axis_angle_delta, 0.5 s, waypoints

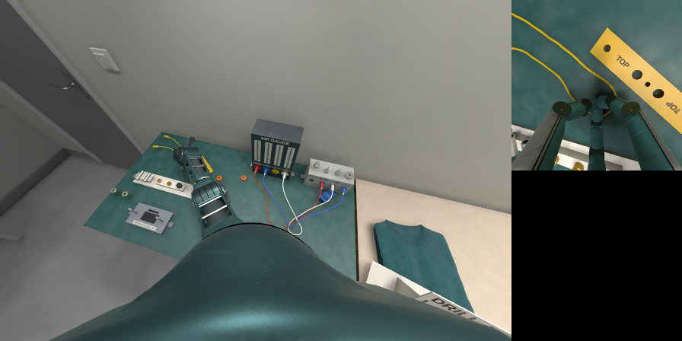R 649 315 817, 22 19 -96, -72 -63 -29, 0, tips 0 -7 152, 7 4 153, -7 4 152. Base. Camera 101 -4 1552, 55 -4 -83, -7 -100 0

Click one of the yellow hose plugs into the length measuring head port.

position: -3.2 -2.2 -0.2; rotation: -0.22 0.15 0.96 13.9; thumb: 0.0 0.6 -0.3; index: -0.7 -0.4 -0.3; middle: 0.6 -0.3 -0.3
